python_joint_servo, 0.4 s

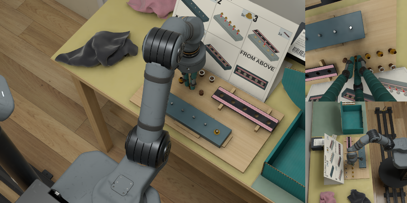R joints -3 -14 27 111 -13 48 -26, 550 105 891, 1 0 -100, -50 87 -1, 11. Torso joints 722. Camera -179 -441 2362, 35 36 -86, 60 -79 -8
arm.servo_j([-0.050, -0.236, 0.479, 1.938, -0.224, 0.833, -0.446])
arm.gripper.move(0.011)
torso.move(0.722)

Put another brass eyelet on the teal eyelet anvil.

arm.servo_j([-0.037, -0.237, 0.418, 1.947, -0.241, 0.894, -0.476])
arm.gripper.move(0.007)
